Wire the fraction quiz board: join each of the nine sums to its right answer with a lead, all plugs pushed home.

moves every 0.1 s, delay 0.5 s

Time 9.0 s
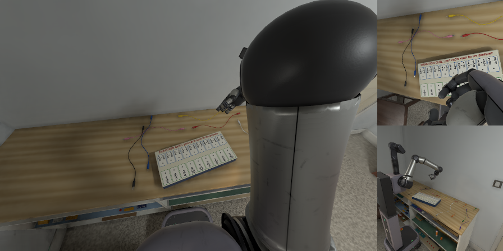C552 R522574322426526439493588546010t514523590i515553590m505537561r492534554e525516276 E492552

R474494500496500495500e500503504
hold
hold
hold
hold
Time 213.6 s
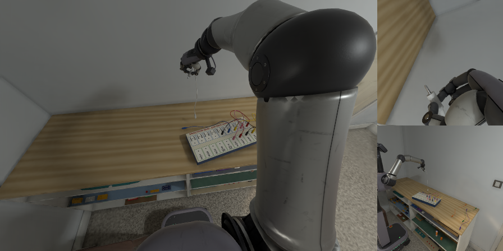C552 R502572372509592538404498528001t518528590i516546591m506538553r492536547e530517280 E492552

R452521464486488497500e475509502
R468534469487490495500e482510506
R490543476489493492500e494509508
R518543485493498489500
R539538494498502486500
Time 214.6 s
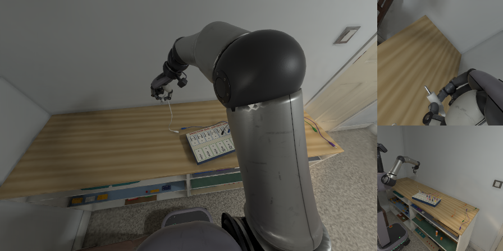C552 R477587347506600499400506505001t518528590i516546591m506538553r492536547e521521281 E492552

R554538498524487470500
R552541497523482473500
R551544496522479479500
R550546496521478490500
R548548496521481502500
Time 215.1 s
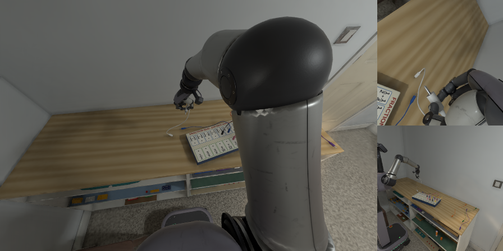C552 R502602348539590517408537512001t518528590i516546591m506538553r492536547e521518278 E492552

R543546498521487516500e610524537
R537543500522493526500e626543531
R528538502524498532500
R521534504526501534500
R517531506527502530500
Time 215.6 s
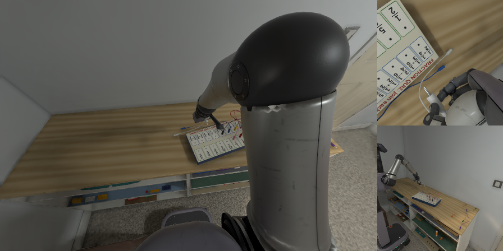C552 R525619349553564556420560506001t517528590i516546591m506538553r492536547e524518278 E492552

R515529509527501523500
R513527509522500514500
R510524509515500508500
R506516507508499504500
Rt500515492
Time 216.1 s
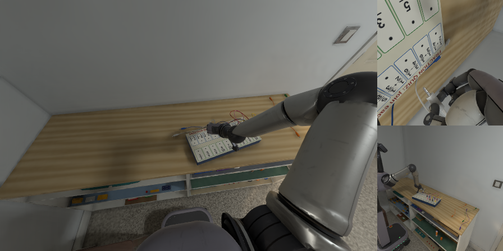C552 R537637351524556580403522514001t516528590i516546591m506538553r492536547e572537290 E492552

hold
hold
hold
R499504497504500499500
R499508494508500499500
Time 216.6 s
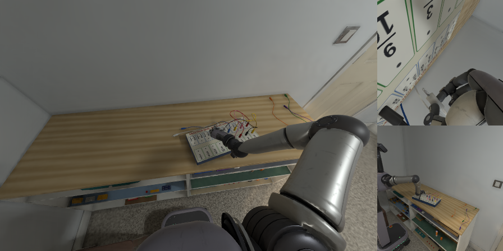C552 R541646355515538591401500517001t516528590i516546591m506538553r492536547e588562289 E492552

R499511494509500498500
R499511495507500499500
R499509498505500499500
R499507499
R499505500
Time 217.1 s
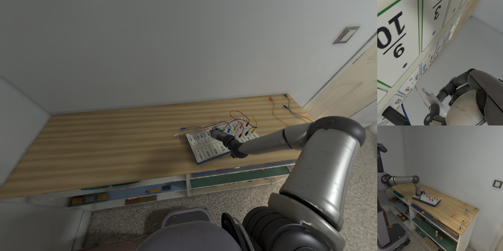C552 R541647355515536592401500516001t516528590i516546591m506538553r492536547e588564290 E492552

R499504499
R499502498497500500500
R499501497495500501500t500516491
R499501497
R499501497
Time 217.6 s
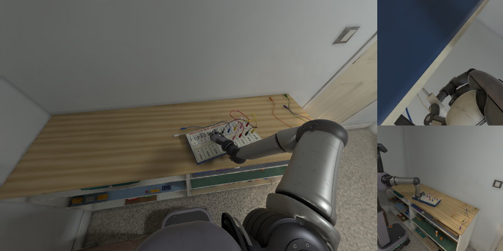C552 R541651353516527595401500516001t516528590i516546591m506538553r492536547e586569292 E492552

hold
hold
R499500499
hold
hold
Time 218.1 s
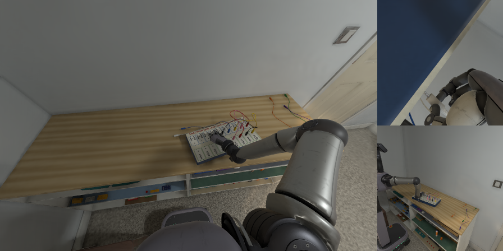C552 R541652353515531594401500516001t515528590i516546592m506538553r492536547e586569292 E492552

hold
R499500498499500500500
R499501497498500500500
R499502497
R499503497498500500500e502502498
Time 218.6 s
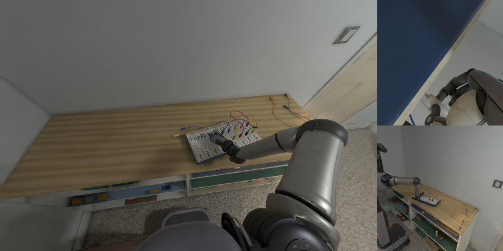C552 R541652353515532594401500516001t515528590i516546592m506538553r492536547e586569292 E492552

R500505497498500500500
R500506498497500500500
R501506499
R501507499
R501508499
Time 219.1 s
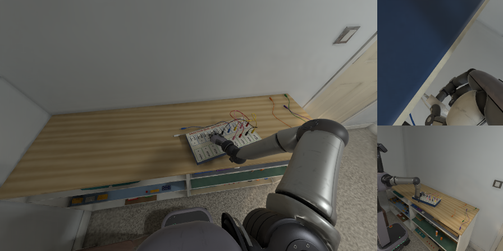C552 R541653352515533593401500516001t514528590i516546592m506538553r492536547e586569292 E492552

R501508499
hold
hold
hold
hold
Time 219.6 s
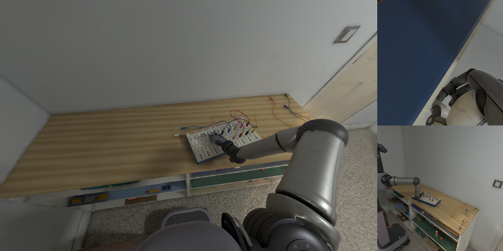C552 R541654352515535592401500516001t513529590i515547592m506538553r492536547e586569293 E492552

R500501499t503511494i503487491
R500499498t501503499i501496498
R498497491t500499500i500501500
R497494483t500497500i500502500
R496490477t500496500i500503500
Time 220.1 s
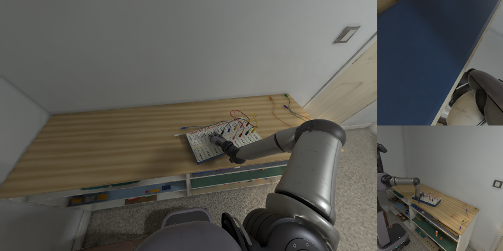C552 R541655352515535592401500516001t513529590i515547592m506538553r492536547e586570293 E492552

R495486477t500492500i499509500m500499502r500499502
R494480482t501495500i499509499m500499505r500499504e512489487
R493473489498502501500m500498506r500499504
R491460495491508502500m500499506r500499505
R487450499482515505500m500500505r500499504
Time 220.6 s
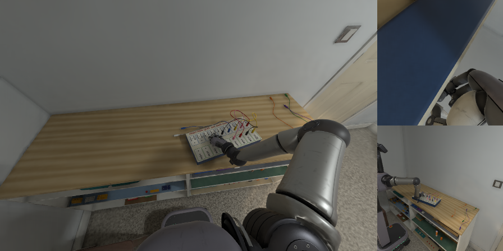C552 R540654348515536592401500516003t513527590i515548592m506538553r492536547e587569292 E492552

R482445504474521508500r500499504
R479446509470525511500r500500502
R477449516468527514500
R476453521469528516500
R476456525472527518500
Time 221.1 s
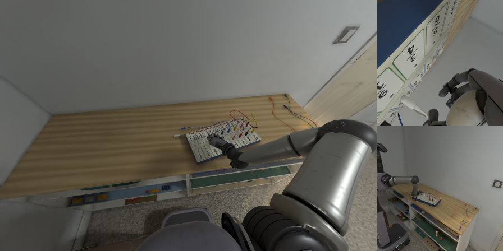C552 R538644343520541589402500522013t514521590i514558591m506536560r492534553e591563287 E492552

R476459526476524518500
R478464524482519516500
R481471520488514513500
R487481512493509508500
R493490506
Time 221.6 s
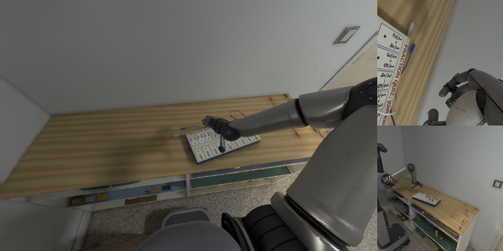C552 R531624348535578552416500555013t514521590i514558591m506536562r492534555e577534284 E492552

hold
hold
hold
hold
B500498500
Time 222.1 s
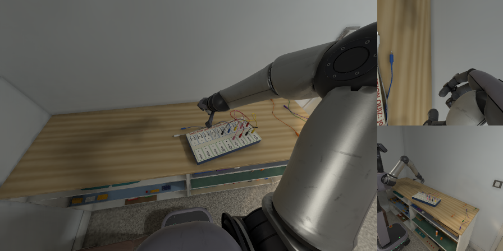C552 R523612355528593526431500573013t514521590i514558591m506536562r492534555e551518281 E492552

B500493500
B500485500
B500477500
B500470500
B500463500
B500457500
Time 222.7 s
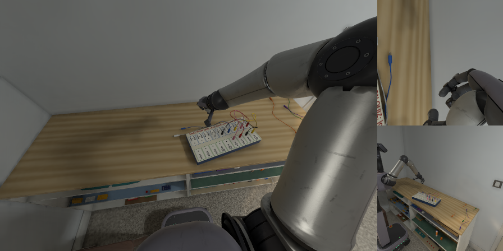C552 R523611356527593525432500573013t514521590i514558591m506536562r492534555e549518280 E492552

B500451500
B499445500
B499441500
B500437500
B500434500
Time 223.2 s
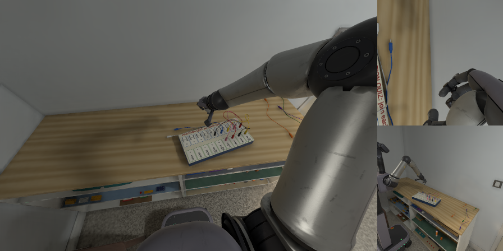C552 R523612356528593525432500573013t514521590i514558591m506536562r492534555e549518280 E492552

B500432500
B500430500
B500429500
R500499499 B499430500
B499432500
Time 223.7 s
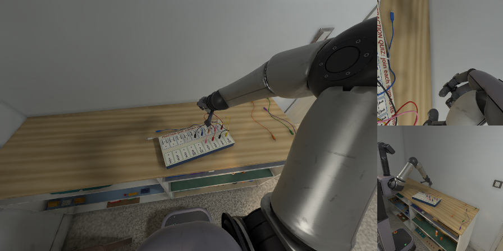C552 R523612356527593525432500573013t514521590i514558591m506536562r492534555e549518281 E492552

B500434500
B500437500
B500440500
B500444500
B500450500
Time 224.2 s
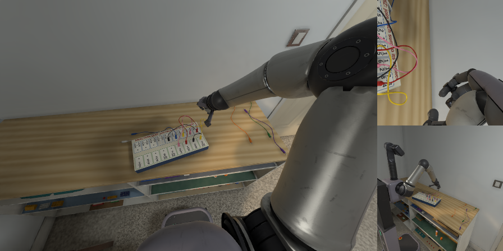C552 R523612356527593525432500573013t514521590i514558591m506536562r492534555e548518280 E492552

B499456500
B499462500
B500469500
B500476500
B500484500
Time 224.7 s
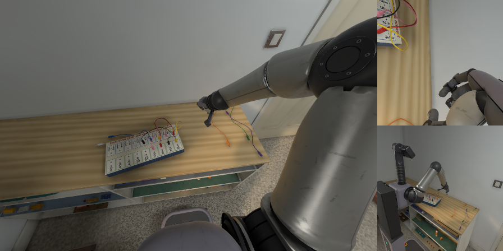C552 R523612356527593525432500573013t514521590i514558591m506536562r492534555e548517280 E492552

B500492500
hold
hold
hold
hold
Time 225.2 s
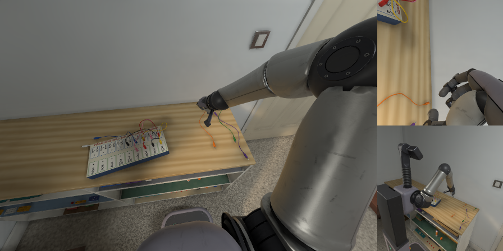C552 R522612356527593525432500573013t514521590i514558591m506536562r492534555e547517280 E492552

hold
hold
hold
R501506498497496500500
R504515496494491499500
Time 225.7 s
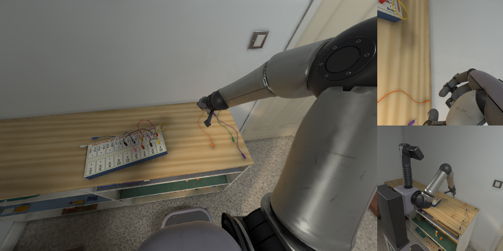C552 R523611356527593525432500573013t514521590i514558591m506536562r492534555e549517280 E492552

R509528493490484499500
R513538491487477500500
R516548489484471502500
R518554487483467504500
R520557486483465506500e524548533
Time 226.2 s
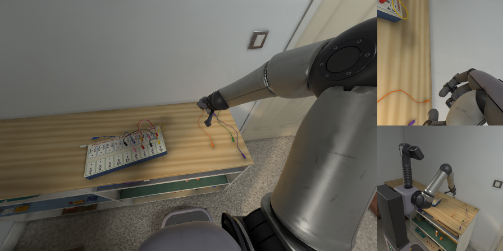C552 R523612355527593525431501572013t514521590i514558591m506536562r492534555e549518281 E492552

R520556486485465508500e522554532
R518551487487467510500e519555528
R515544488490471510500
R512535489493478508500
R510528491496486506500
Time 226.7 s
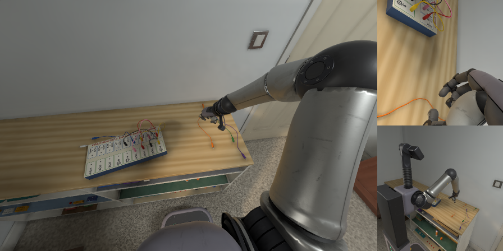C552 R528629352519597514411511544013t514521590i514558591m506536562r492534555e555528290 E492552

R506517494
R503508497500497501500
hold
hold
R499499499500500500500
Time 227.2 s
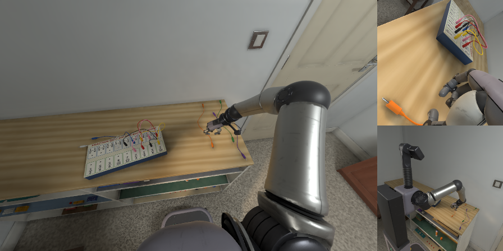C552 R535650346503600501400503499013t514521590i514558591m506536562r492534555e563549301 E492552

hold
hold
R499508496
R499518493
R500529491
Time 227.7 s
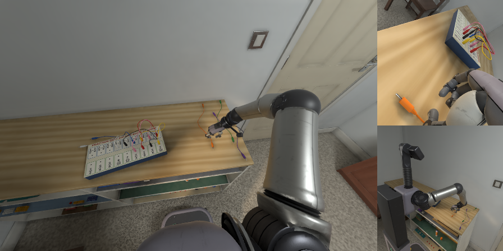C552 R536654345500600500400500492013t514521590i514558591m506536562r492534555e564554302 E492552

R501535492
R501533494
R500527496
R499517498
Rt500504500i500496500
R499503499t500505500i500495500
hold
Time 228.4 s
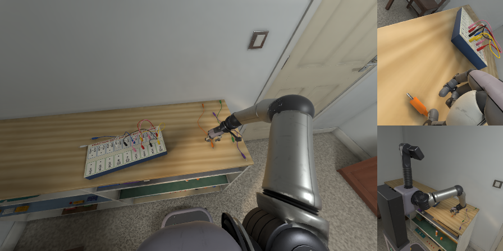C552 R537663343500600500400500492013t514521590i514558591m506536562r492534555e565560303 E492552

Ri500495500
Ri500495500
R499498499t500501500
R500497499t500502500i500495500
R500493499t500503500i500495500
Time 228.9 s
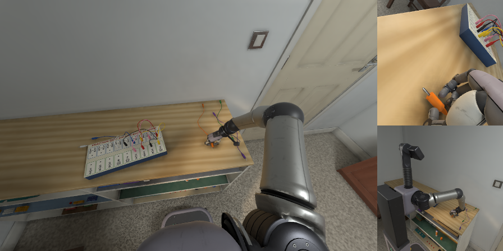C552 R537670342500600500400500492009t514524590i514555591m506536562r492534555e565566304 E492552

R500489499t501501499i501497499
R499490499t502508495i502492494m500500498r500500498
Rt502515491i503487490m500500497
Rt502516491i503486490r500500497
Rt502516492i503485491m500500497
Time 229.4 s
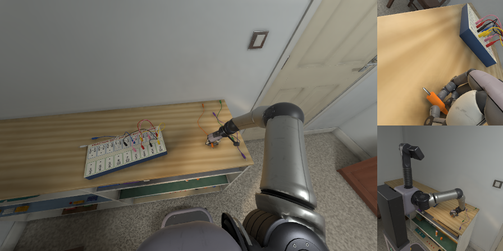C552 R537670342500600500400500492003t514527591i515549592m506536562r492534555e565566304 E492552

Rm500500497r500500498
Rr500500498
Rm500500497r500500498
hold
R499497499m500500498r500500498
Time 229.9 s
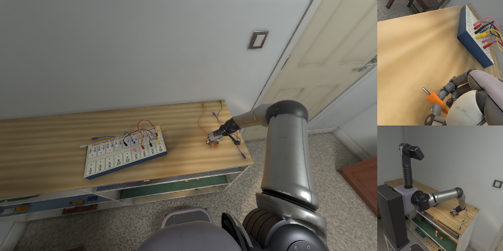C552 R537667342500600500400500492001t515529589i516547590m506537560r492534553e566564304 E492552

R499488499500501500500m500500498r500500498
R499476500500502500500e499479496
R498458502500504499500
R497442504501506499500m500501499r500501499
R495430509502507498500
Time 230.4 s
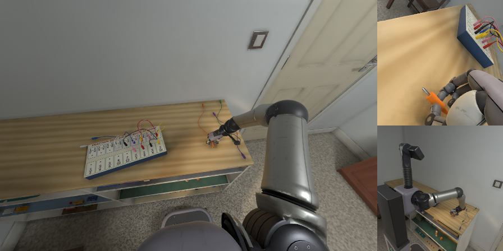C552 R537667342500600500400500492000t515529589i516547591m506537555r492534550e566564304 E492552

R493423512504507498500
R491421515506507497500e487445474
R490420518508507496500i504485489r500501499e483448472
R489421520510508496500e481453471
R488421522511508497500e480459471
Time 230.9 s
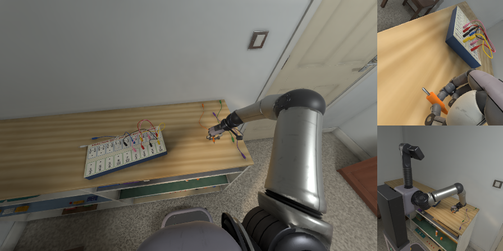C552 R536653343501600501400501497001t515529589i516547591m506537553r492534548e566553301 E492552

R487423525512508497500
R486424528513508498500
R484427532514508498500
R482429535514508499500
R481435536514508500500
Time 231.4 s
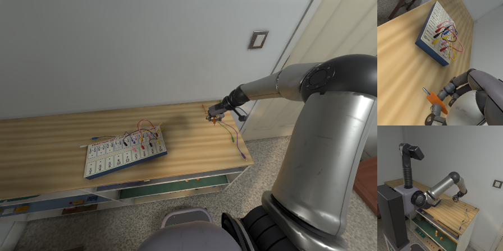C552 R533619351506599511400505508001t515529589i516547591m506538553r492536547e561531291 E492552

R481442536513508501500
R484454530511506501500
R488466523508505501500e485500503
R493480513505503501500e490500502
R496490506
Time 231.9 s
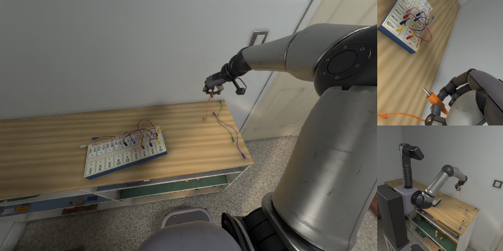C552 R527588365511595529402505521001t515529589i516547591m506538553r492536547e552519282 E492552

hold
R499499500501500500500
R499499499
hold
hold
